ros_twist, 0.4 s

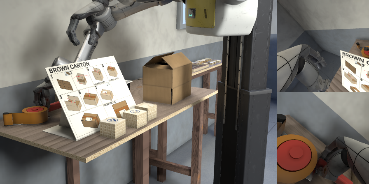R 724 -353 34, 0 -1 -100, 64 -77 0, 16, tips 16 33 134, 24 65 135, 7 65 135, -12 64 132. L 599 -32 368, 2 0 -100, -99 -13 -2, 39, tips 14 -23 134, 24 -78 136, 7 -79 135, -11 -79 131. Base. Camera 879 1236 485, -36 -90 -24, -93 37 0

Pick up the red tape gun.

right_twist: {linear: {x: 0.001, y: -0.001, z: 0.067}, angular: {x: -0.25, y: 0.23, z: 0.35}}
right_gripper: {position: 0.001}
right_thumb: {thumb_x: 0.000, thumb_y: 0.000, thumb_z: 0.000}
right_index: {index_x: 0.000, index_y: 0.000, index_z: 0.000}
right_middle: {middle_x: 0.000, middle_y: 0.000, middle_z: 0.000}
right_ring: {ring_x: 0.000, ring_y: 0.000, ring_z: 0.000}
left_twist: {linear: {x: 0.000, y: 0.000, z: 0.000}, angular: {x: 0.00, y: 0.00, z: 0.00}}
left_gripper: {position: 0.039}
left_thumb: {thumb_x: 0.000, thumb_y: 0.000, thumb_z: 0.000}
left_index: {index_x: 0.000, index_y: 0.000, index_z: 0.000}
left_middle: {middle_x: 0.000, middle_y: 0.000, middle_z: 0.000}
left_ring: {ring_x: 0.000, ring_y: 0.000, ring_z: 0.000}
cmd_vel: {linear: {x: 0.000, y: 0.000}, angular: {z: 0.000}}
